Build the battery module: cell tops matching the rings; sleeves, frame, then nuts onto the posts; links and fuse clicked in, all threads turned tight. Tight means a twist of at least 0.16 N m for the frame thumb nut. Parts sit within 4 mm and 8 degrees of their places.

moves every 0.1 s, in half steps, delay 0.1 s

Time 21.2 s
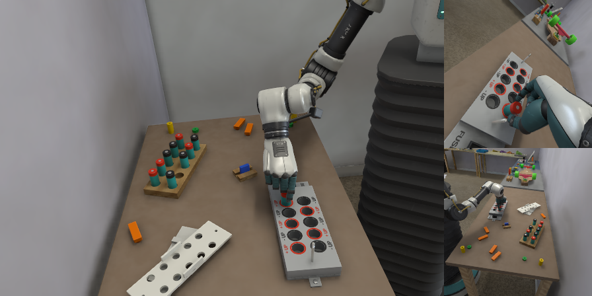C533 R525646422499600499503499400018t515524624i516570626m507544566r490542558l478541552e563612513

R502490499m500500506r500498504l500501504
R502476499r500498504l501499505
R492466502500502500500r500500502
R479462507500508500500i499500500r500500502
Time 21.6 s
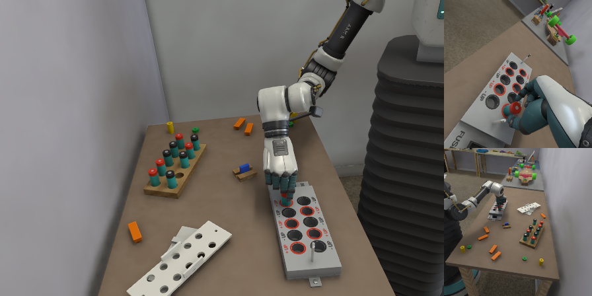C533 R525645422499600499503499400020t515523624i516571626m507543573r490540563l478540557e562611513

R455468516500516500500
R426476526500524500500r500500502
R404486535500530500500
R396490537500532500500
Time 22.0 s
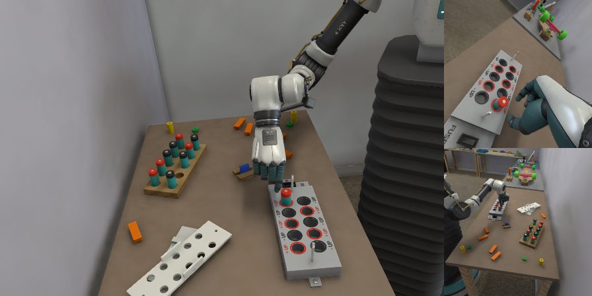C533 R517639425499600500493499400020t515523624i515571626m507544574r490540565l479539559e554605518

R397494539500534500500
R397494539500534500500
R397494539500534500500
R396492537500532500500
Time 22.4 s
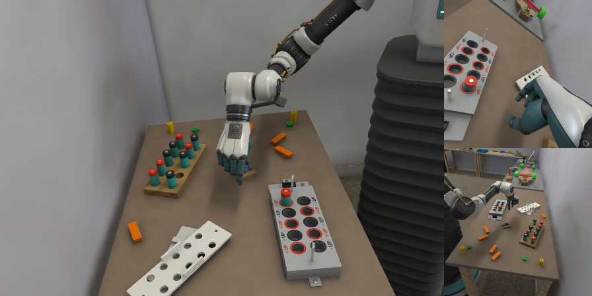C533 R496638432500600500471500404020t515523624i515571626m507544574r490540566l479539559e543595524

R396494537501534502500
R396494537501534502500
R396494537501534502500
R395492538500534500500
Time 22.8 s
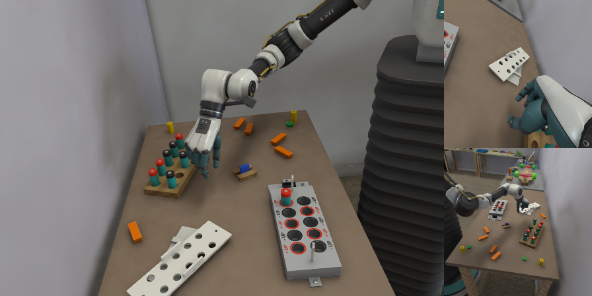C533 R475637440500600500450500413020t515522624i515571626m507544574r490540566l479539559e538589524

R398496537500532500500
R407502536501530502500
R425508528501524502500
R449510518501518502500
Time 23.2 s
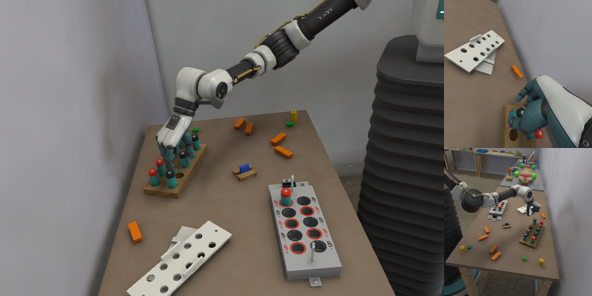C533 R454637448501600499433500426020t515523624i515571626m507544574r490540566l479539559e534588516

R475510508
R493504504503504501500
hold
hold
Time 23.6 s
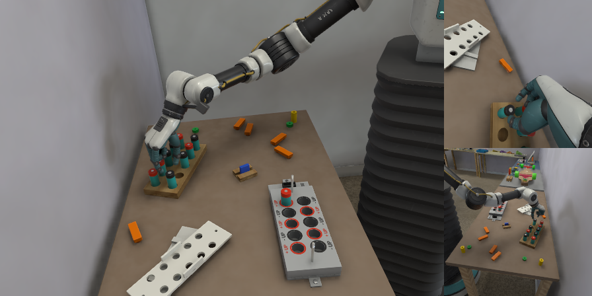C533 R447640451500600500427500432020t515522624i515571626m507544574r490540566l479539559e533588510

hold
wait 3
R504496501
hold
hold
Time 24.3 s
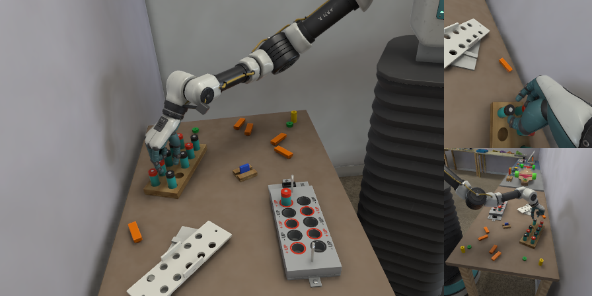C533 R447640451500600500427500432020t515522624i515571626m507544574r490540566l479539559e533588510

hold
R504508501
R504522501499498503500
R504532501
R502530499
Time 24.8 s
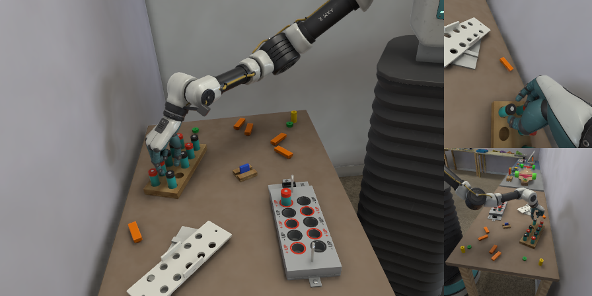C533 R447642451500600500427500432020t515522624i515571626m507544574r490540566l479539559e534589509

R502518499
hold
hold
Rt500505500i500494500
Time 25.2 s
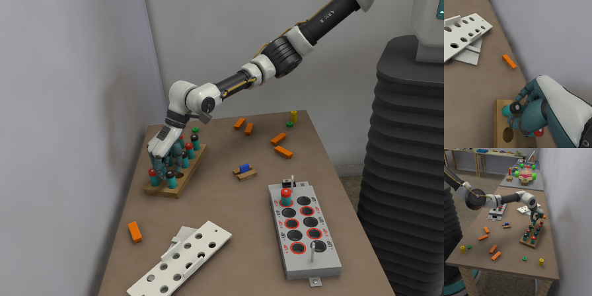C533 R447647451499600500427499431020t515522624i515571626m507544574r490540566l479539559e535590507

hold
Ri500494500
Rt500504500i501494500
Rt500504500i501494500
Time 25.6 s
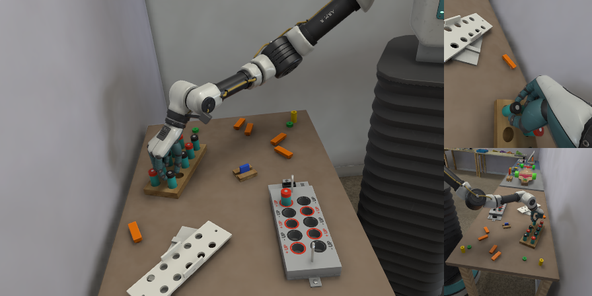C533 R447646451499600500427499431013t515527624i515566626m507544574r490540566l479539559e535590507

Rt499500500i500497499
Rt500505499i500493498r500501499l500500499
Rt501511497i502488496m500500497r500500497l500500497
Rt502516496i503486496l501500497
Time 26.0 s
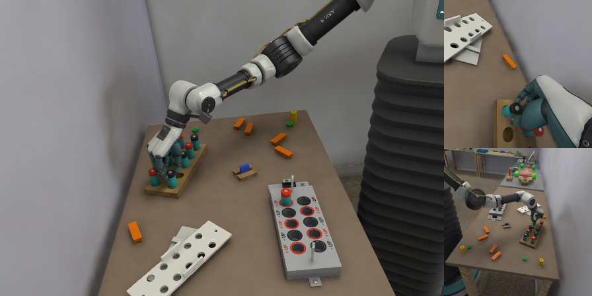C533 R447646451499600500427499432012t515527625i515564626m507544574r490540566l479539559e535590507

Ri502487496m500500497r500500497
Ri502485496m500500497r500500497l501501498
Rm500500497l501501498
Rm500500497r500500497l500500498
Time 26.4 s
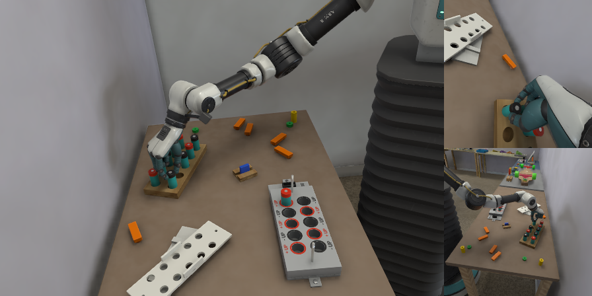C533 R447646451499600500427499432010t515528624i516563626m507544570r490540562l479539556e535590507

Ri502485495m500500497r500500497l500500498
R503490501
R503474501m500500497r500501497l500501498
R508450498
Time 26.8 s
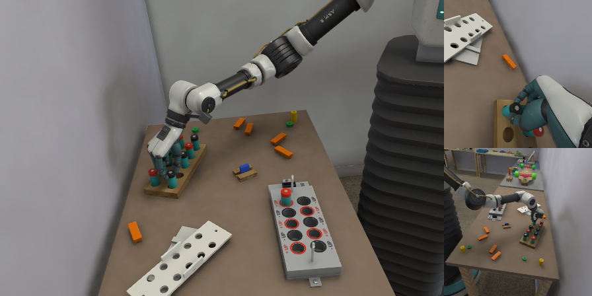C533 R447646451499600500427499432010t515528625i516563626m507544567r490540559l479540554e534590508

R518428492
R543422482i502486495m500501498r500501499l500501499
R572434469
R597458454499498498500
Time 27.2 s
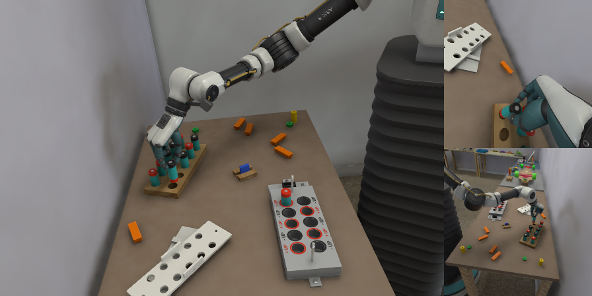C533 R450635449499600500427499432010t515528625i516563626m507544564r490541557l478541552e533587514

R608480449r499501499
R613496445499496498500
R613504445
R613506445
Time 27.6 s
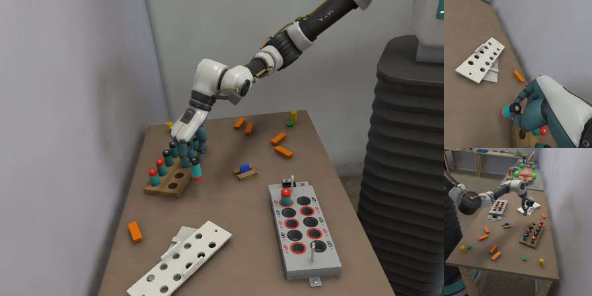C533 R470630440499600500428499431011t515528625i515563625m507545563r490542556l478542551e538591520

R611506446502498499500
R611504446
R611504446500496500500
R611504446
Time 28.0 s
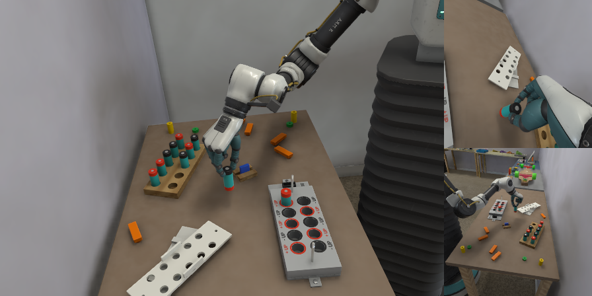C533 R491632429499600500429500430011t516528625i515563625m507545563r490542556l478542551e550604512

R611506446
R609508446501498497500
R606512449501496497500t502516496r500501499l500500499
R583516459
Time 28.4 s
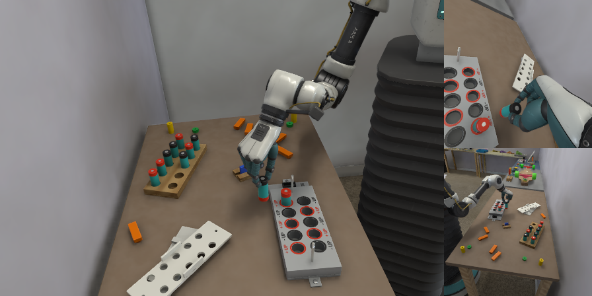C533 R513634418500600500430500429011t516528625i515563625m507545563r490542556l478542551e571616497

R553522475
R524520488
hold
hold
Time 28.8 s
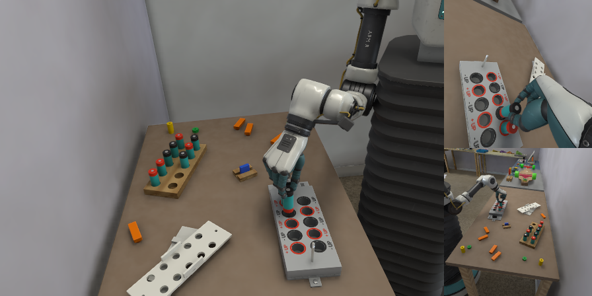C533 R525638412500600500431500428011t516528625i515563626m507545563r490543555l478542551e586619489

hold
R504496499
hold
R504498499502500499500
